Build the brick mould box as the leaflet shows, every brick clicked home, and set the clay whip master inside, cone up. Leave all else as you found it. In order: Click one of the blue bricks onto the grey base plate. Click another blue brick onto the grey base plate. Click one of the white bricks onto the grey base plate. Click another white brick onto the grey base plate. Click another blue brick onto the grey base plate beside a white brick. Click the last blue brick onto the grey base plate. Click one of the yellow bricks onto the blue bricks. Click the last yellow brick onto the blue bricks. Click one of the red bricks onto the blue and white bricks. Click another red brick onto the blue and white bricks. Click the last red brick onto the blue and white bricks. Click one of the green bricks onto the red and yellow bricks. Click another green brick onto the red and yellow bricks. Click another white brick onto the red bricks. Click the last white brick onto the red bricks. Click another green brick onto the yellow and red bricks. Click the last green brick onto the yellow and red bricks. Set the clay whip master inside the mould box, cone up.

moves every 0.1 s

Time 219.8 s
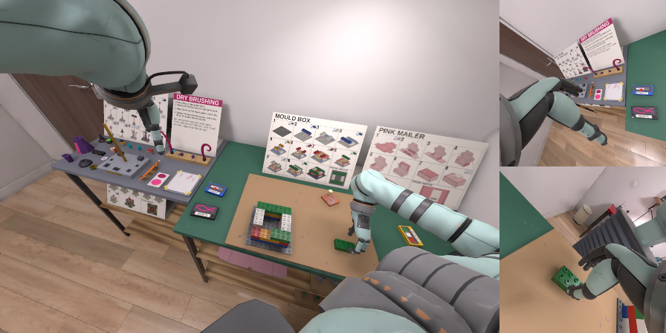C542 R591637314500600500475500403043t513511604i518567605m503567605e622576274 L452552331500600500551500414081t513510603i518411604m503410605e412502255

R503508497
R501510498
R500511499
R500509499
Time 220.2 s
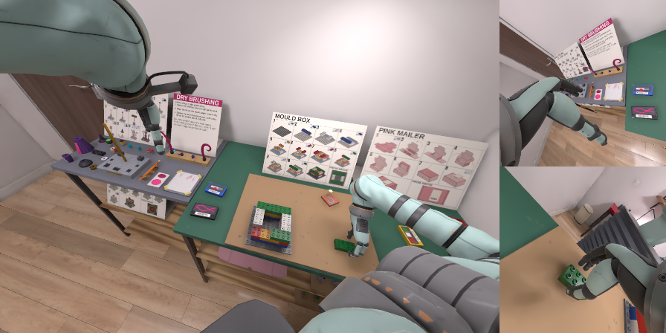C542 R592642314500600500475500403043t513511604i518567605m503567605e621580273 L451552331500600500551500414081t513510603i518411604m503410605e412502255

R500506499t500503500i500497500m500498500
R500503499t500505500i500495500m500495500
R499501498i500495500
Rt500505500i500495500m500496500
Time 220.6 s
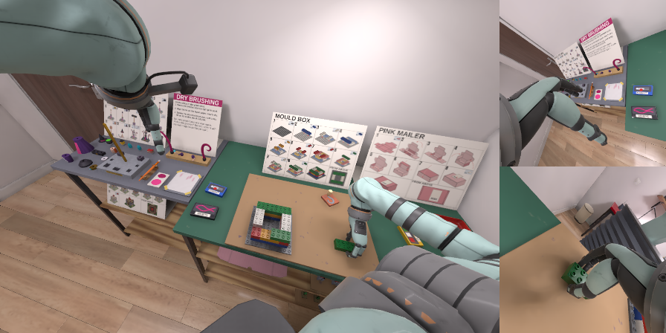C542 R592644314500600500475500403036t513515604i518563605m503563605e620582273 L452552331500600500551500414081t513510603i518411604m503410605e412502255

Ri500495500m500496500
Rt500504500i500495500m500496500
Ri500495500m500496500
Rt500499500i499500500m500496500
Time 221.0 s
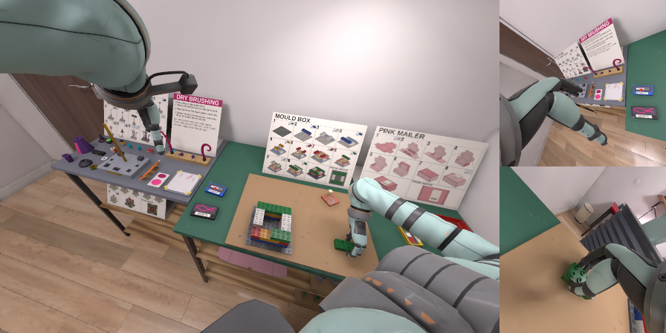C542 R592644314500600500475500403029t513517604i518559606m503559605e620582273 L451552331500600500551500414081t513510603i518411604m503410605e412502255

R500498499t500502500i500498499m501500500
R500494499t501507499i500495499m500500499
R500490499t501512498i500493498m500499499
R500485499m500497499
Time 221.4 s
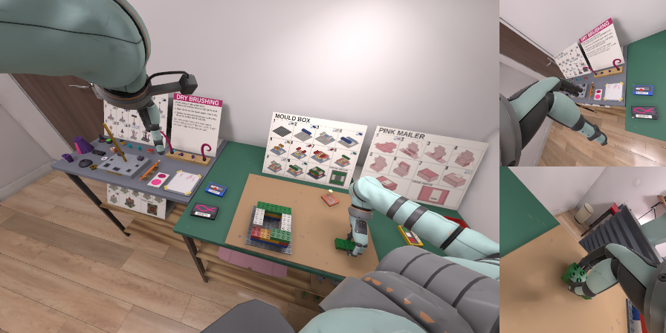C542 R592642314500600500475500403028t513518604i518558605m504559605e620580273 L452552331500600500551500414081t513510603i518411604m503410605e412502255

R498481499t501511498i499492498m500496499
R488479499
R476478501e500489513
R465478502e497492520
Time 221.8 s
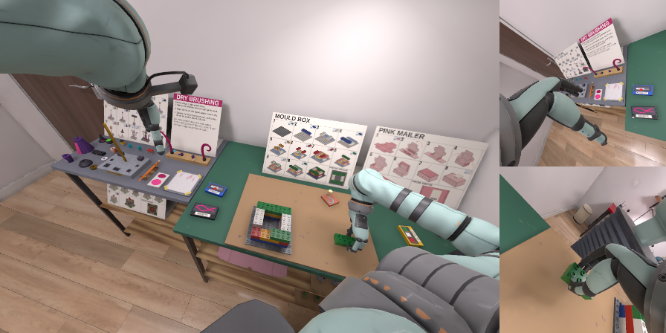C542 R586634315501600500475501403027t513518604i517558605m503558605e622574276 L451552331500600500551500414081t513510603i518411604m503410605e412502255

R456478503e495492526
R450477503500499500500e491491534
R447478503e487494538
R447487503e483502538
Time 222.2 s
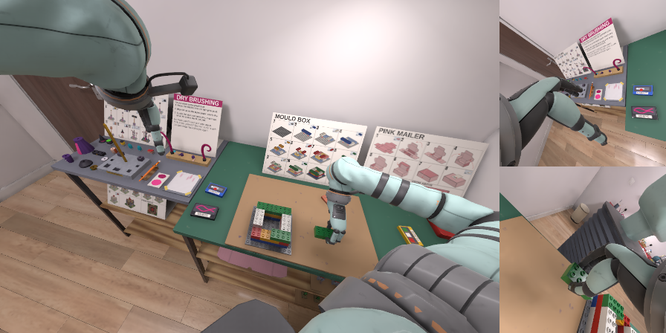C542 R565625316502600500476501403027t513518604i517558605m503558605e618571290 L451552331500600500551500414081t513510603i518411604m503410605e412502255

R447495503e478511538
R446497503500500502500e473519537
R445498503e468523536
R445499504e463525535
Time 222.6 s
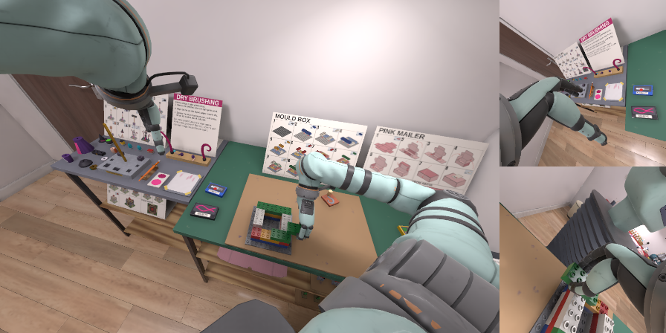C542 R542624318501600500477500403027t513518604i517558605m503558605e607577307 L452552331500600500551500414081t513510603i518411604m503410605e412502255

R447498504500500501500e460524532
R452498502500499501500
R459498502
R471500501
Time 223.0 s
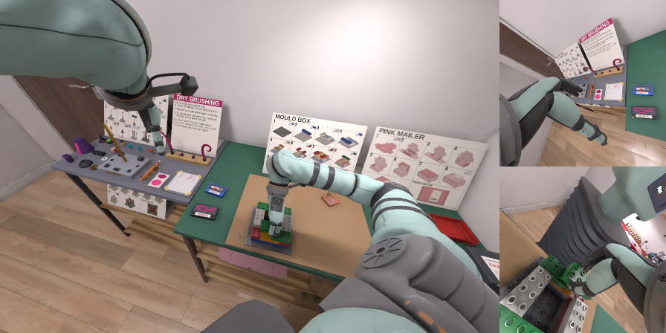C542 R522624320501600500478500403027t513518604i517557605m503558605e591585319 L452553331500600500551500414081t513510603i518411604m503410605e413502255

R482502500
R492503499
R498503499
R499502499
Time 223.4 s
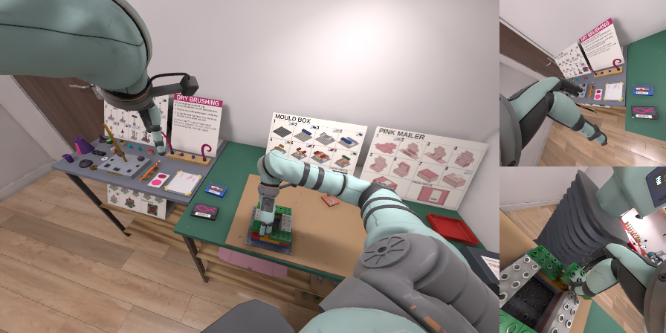C542 R517626321501600500478500403027t513518604i517557605m503558605e587588321 L452552331500600500551500414081t513510603i518411604m503410605e413502255

R499501499
hold
hold
hold
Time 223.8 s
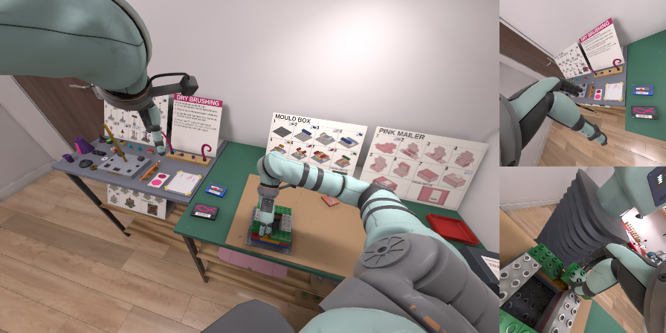C542 R517627321500600500477500403027t513518604i517557605m503558605e587588321 L452553331500600500551500414081t513510603i518411604m503410605e413502255

R500504498
R500510497501499500500
R501510498
R502507499500499500500
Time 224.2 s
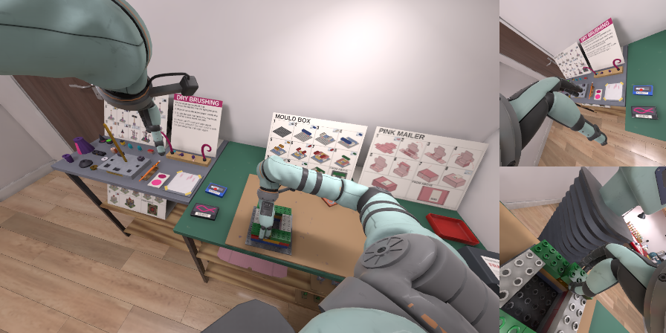C542 R518631321500600500479500402027t513518604i517557605m503558605e587591319 L452552331500600500551500414081t513510603i518411604m503410605e413502255

R501505500
R500503499
R500502499
R500501499
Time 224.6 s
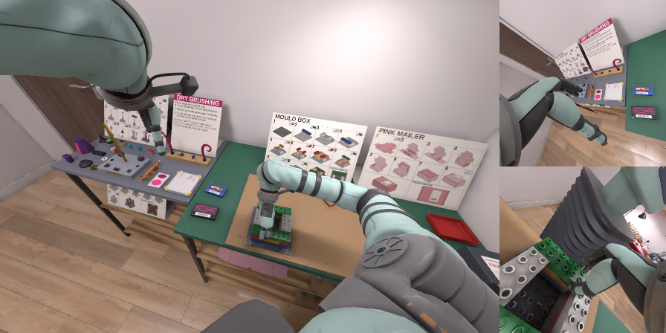C542 R518633321500600500479500402027t513518604i517558605m503558605e587592319 L452552331500600500551500414081t513510603i518411604m503410605e413502255

Rt499511498i500493499m500498500
R500500499
hold
hold
R499501498
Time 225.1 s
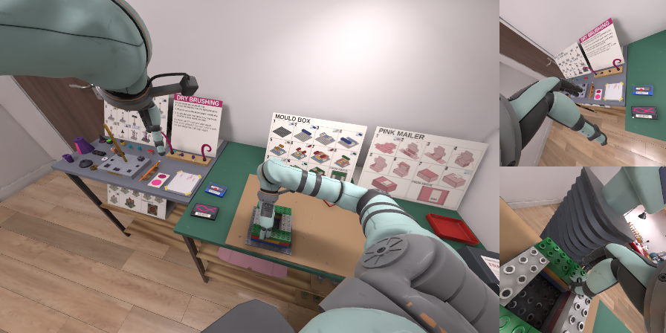C542 R518633321500600500479500402027t512518604i518558606m503559605e587592319 L452553331500600500551500414081t513510603i518411604m503410605e413502255

R499502498t500508499i500494499
Rt500503500i500498500m500499500
R499500499t500499500i500501500m500501500
R500498499t500499500i500502500m500502500
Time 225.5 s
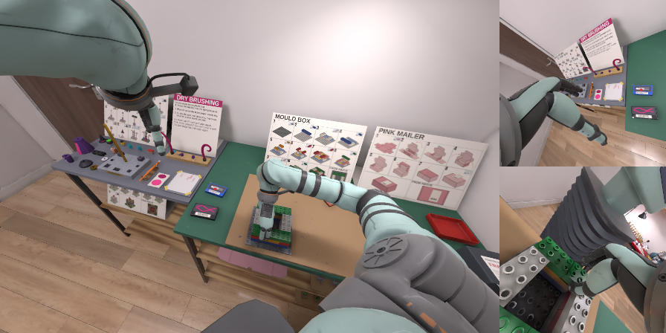C542 R518633321500600500479500402029t513517605i518558606m503559605e587592319 L452553331500600500551500414081t513510603i518411604m503410605e413502255

R500496499t500499500i500502500m500503500
R500489499t500498500i500503500m500503500
R498484497t500496500i500504500m500504500
R492487488t500497500i500505500e495501503
